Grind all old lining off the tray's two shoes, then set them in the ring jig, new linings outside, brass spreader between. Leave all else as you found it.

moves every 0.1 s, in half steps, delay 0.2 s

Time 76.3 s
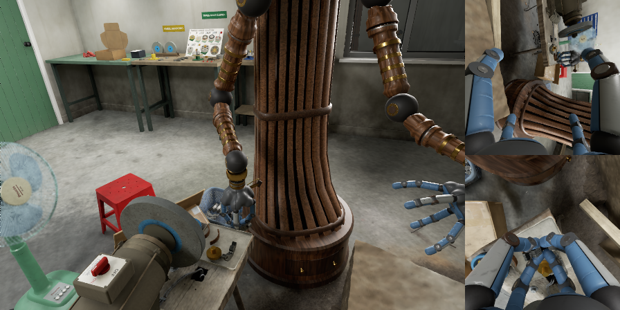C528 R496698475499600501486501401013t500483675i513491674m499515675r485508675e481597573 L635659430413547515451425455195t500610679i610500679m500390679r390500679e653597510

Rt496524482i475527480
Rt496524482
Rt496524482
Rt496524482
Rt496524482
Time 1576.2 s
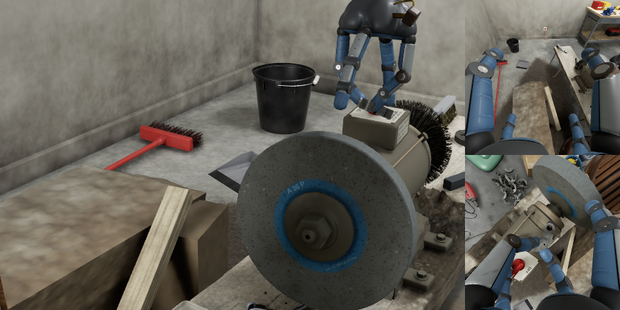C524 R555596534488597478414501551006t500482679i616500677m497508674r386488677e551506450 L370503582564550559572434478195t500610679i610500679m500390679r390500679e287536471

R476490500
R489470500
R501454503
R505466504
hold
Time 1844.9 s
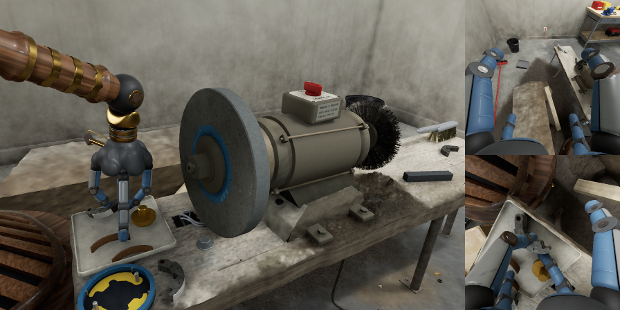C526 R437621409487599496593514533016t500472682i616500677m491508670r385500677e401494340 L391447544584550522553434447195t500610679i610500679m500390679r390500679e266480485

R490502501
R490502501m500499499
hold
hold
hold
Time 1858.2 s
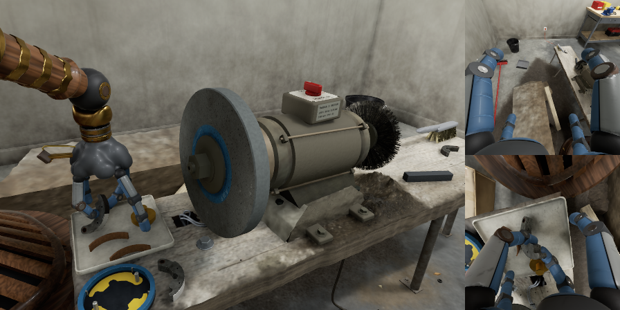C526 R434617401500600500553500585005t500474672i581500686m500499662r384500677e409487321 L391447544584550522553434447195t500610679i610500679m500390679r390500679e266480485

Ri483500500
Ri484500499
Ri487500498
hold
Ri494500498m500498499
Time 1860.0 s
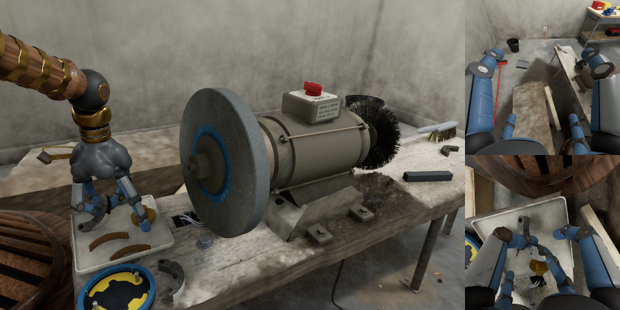C526 R434617401500600500553500585014t500474672i542500679m500508667r380500675e408487320 L391447544584550522553434447195t500610679i610500679m500390679r390500679e266480485

Rm500507501r490500493
Rm500508502r491500494
Rt500501499m500509503r491500493
Rm500510503r491500493
Rm500510503
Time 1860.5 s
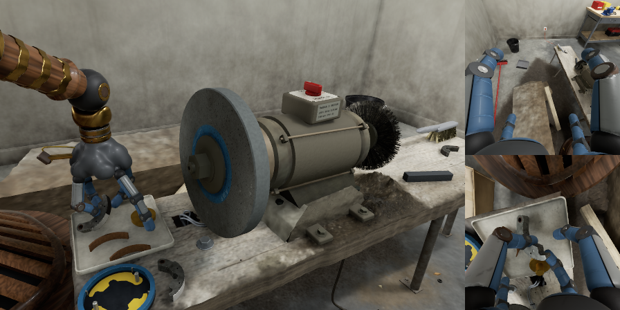C526 R434617401500600500553500585023t500474672i542500679m500517668r367500666e408487320 L391447544584550522553434447195t500610679i610500679m500390679r390500679e266480485

Rm500510503
Rm500510503
hold
R500502502
R503504508
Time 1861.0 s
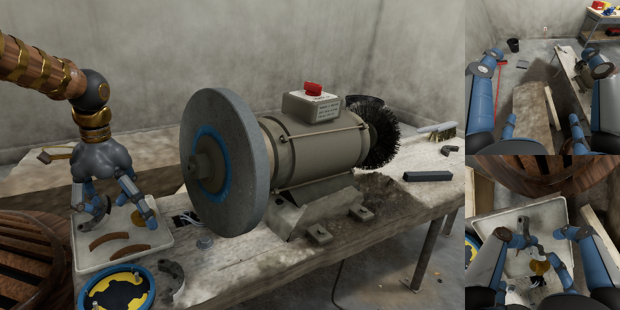C526 R434617401500600500553500585037t500474672i542500679m500531672r360500661e408487320 L391447544584550522553434447195t500610679i610500679m500390679r390500679e266480485

R505504512
R505504514
R505506512
R503510508
R500510504498500500500
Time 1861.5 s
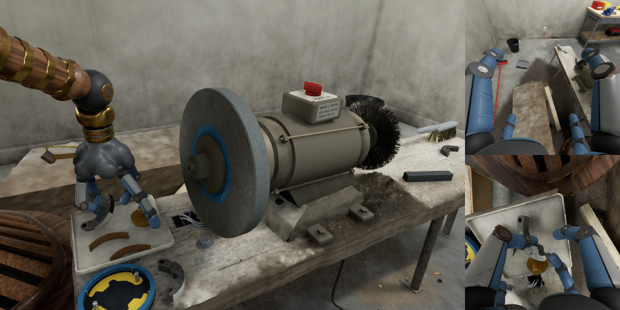C526 R435618403500600500553500585039t500474672i542500679m500533673r360500661e409489323 L391447544584550522553434447195t500610679i610500679m500390679r390500679e266480485

R500506502
hold
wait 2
R500502500500500500500
R500504500504500500500
R500504502506500498500
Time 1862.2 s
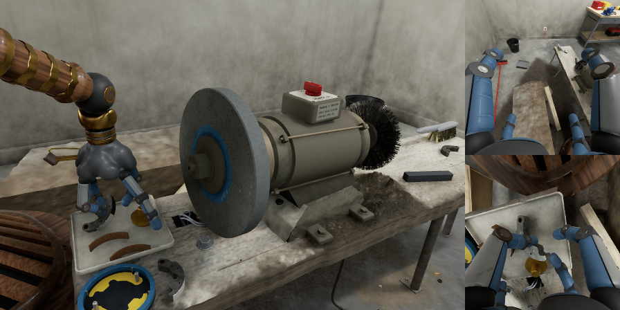C526 R435620403500600500553500585039t500474672i542500679m500533673r360500661e409489324 L391447544584550522553434447195t500610679i610500679m500390679r390500679e266480485

R502504502506500498500
R500504502504500498500
R500504502506500496500
R500506502506500496500
R500506502506500496500t500501500
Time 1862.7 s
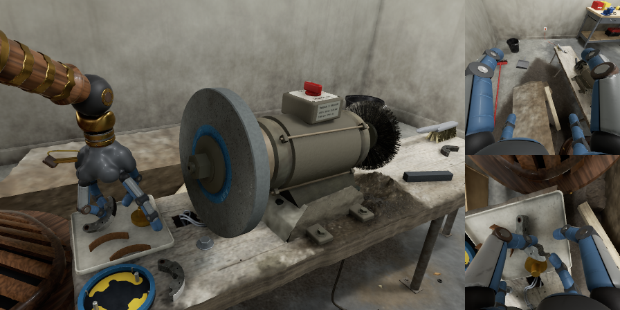C526 R436620404502600504553496585039t500473672i542500679m500533673r360500661e408488322 L391447544584550522553434447195t500610679i610500679m500390679r390500679e266480485

R500506502506500496500
R500508502508500495500
hold
hold
hold
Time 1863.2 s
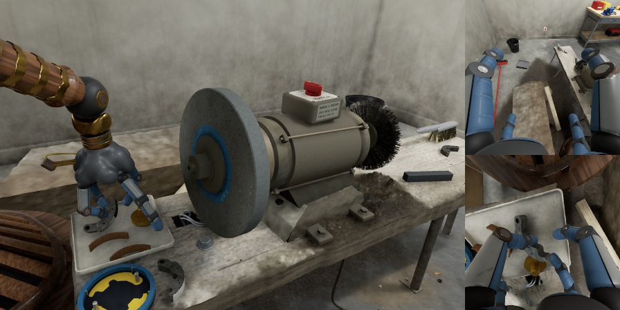C526 R436620404505600509552490585039t500474673i542500679m500533673r360500661e408487320 L391447544584550522553434447195t500610679i610500679m500390679r390500679e266480485

R500506502504500498500
R500508502506500494500
R500510504507502491500
R500512504510502493500
R502514502510500495500
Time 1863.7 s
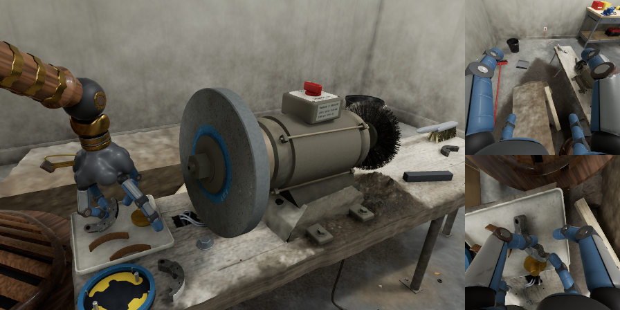C526 R436620404507599510552488585039t500474673i542500679m500533673r360500661e407487320 L391447544584550522553434447195t500610679i610500679m500390679r390500679e266480485

R502514502510498493500
R502514502510500493500
R502512500510500495500
R500506500508500495500t500499500
R500504500508500495500m500497502
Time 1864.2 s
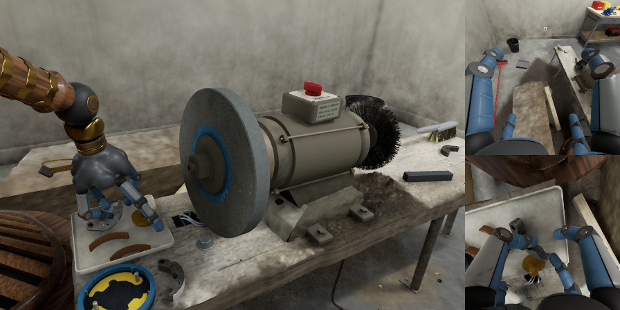C526 R436622405510598516552481583038t500475672i542500679m500533673r360500661e405487318 L391447544584550522553434447195t500610679i610500679m500390679r390500679e266480485

R500504502506500496500m500496501
R500504502504500498500m500495501
Rm500498502
hold
Rm500502503
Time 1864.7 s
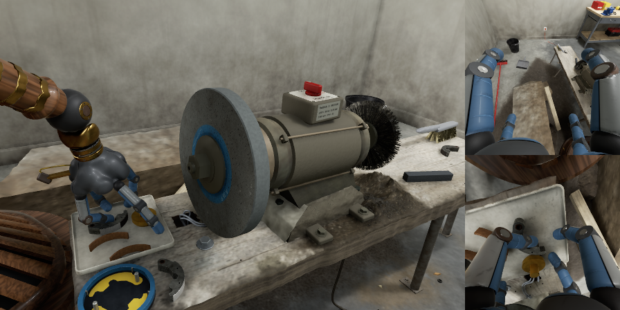C526 R437623405513597520552476582035t500474672i542500679m500529674r360500661e404486317 L391447544584550522553434447195t500610679i610500679m500390679r390500679e266480485

R498498500
R496482500e507488481
R494464502498496500500m500500501e510484473
R490460497486484505500m500499501e526486478
R483464491477470508500e545492491
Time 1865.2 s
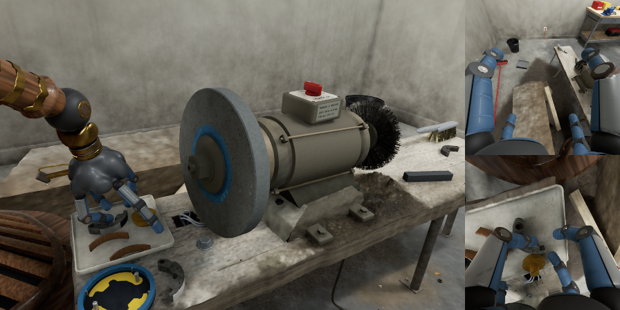C526 R436620405513597521551476582037t500474672i542500679m500531677r360500661e405484314 L391447544584550522553434447195t500610679i610500679m500390679r390500679e266480485

R481468491471462512500m500499501e556496502
R481472489471462514500
R488484495481476511500
hold
hold
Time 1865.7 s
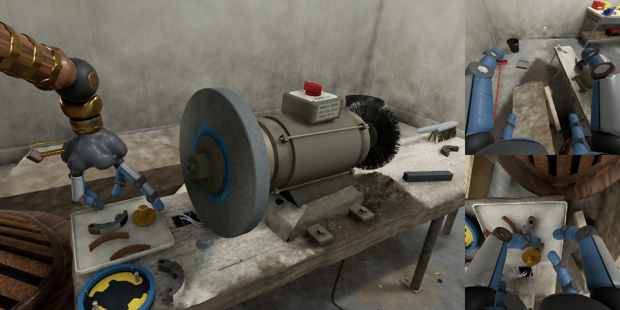C526 R432610401501600502527497596036t500474672i542500679m500530679r360500661e416484315 L391447544584550522553434447195t500610679i610500679m500390679r390500679e266480485

R500502500498500500500
hold
R500502502
hold
hold
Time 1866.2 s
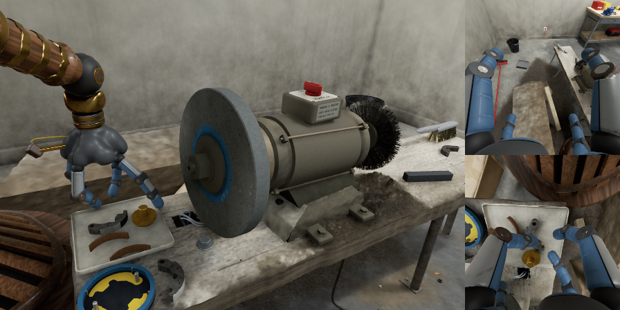C526 R431610401500600500526500597036t500474672i542500679m500530679r360500661e416484316 L391447544584550522553434447195t500610679i610500679m500390679r390500679e266480485

Rt500492507i587500491m500495500r494500497
Rt500498507i604500479
Rt500501506m500495500
Rt500503501m500498499
Rt500502498i508500493m500492497r503500503
Rt500503500i504500497m500499500r500501500
